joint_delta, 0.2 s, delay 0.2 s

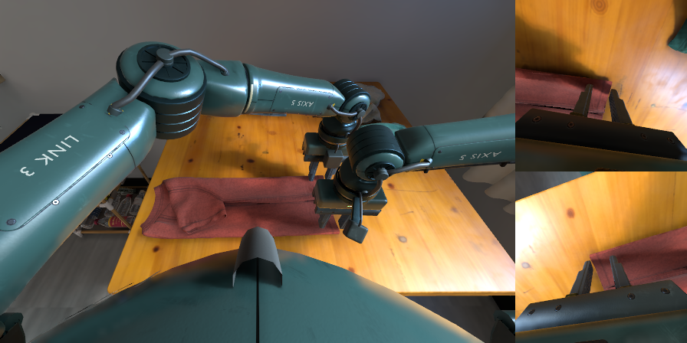R joints 97 48 -111 133 -98 75 -93, 317 -160 784, 0 0 -100, 4 100 0, 32. L joints 95 -20 -113 55 -71 74 69, 446 -157 782, -1 1 -100, -3 -100 -1, 31. Torso joints 278. Base. Head 0 50. Camera 106 0 1202, 64 0 -76, 0 -100 0

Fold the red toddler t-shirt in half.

R477498486493468486504500 L476484489468492492488500 B500500500 E500500
